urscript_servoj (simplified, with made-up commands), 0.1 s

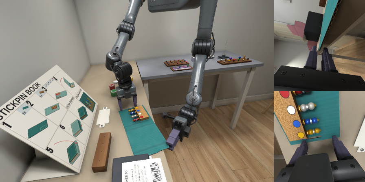R joints 38 -14 -51 38 -53 -63 27, 443 95 15, 0 -1 -100, 95 -32 0, 71. L joints -5 -4 29 53 -13 42 81, 452 406 1, 94 33 0, 1 0 -100, 17. Torso joints 727. Base. Camera 748 651 453, -49 -73 -48, -80 59 -8
right: servoj([0.6599, -0.2408, -0.8944, 0.6614, -0.9212, -1.1053, 0.4788])
right: rq_move(63)
left: servoj([-0.0953, -0.0621, 0.5023, 0.9314, -0.2335, 0.7414, 1.4086])
left: rq_move(208)
set_torso([0.727])
set_base([0.000, 0.000, 0.0000])

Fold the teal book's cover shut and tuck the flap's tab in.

right: servoj([0.6610, -0.2477, -0.9153, 0.6237, -0.8782, -1.0788, 0.4528])
right: rq_move(64)
left: servoj([-0.1089, -0.0712, 0.5036, 0.9643, -0.2310, 0.7153, 1.4041])
left: rq_move(254)
set_torso([0.726])
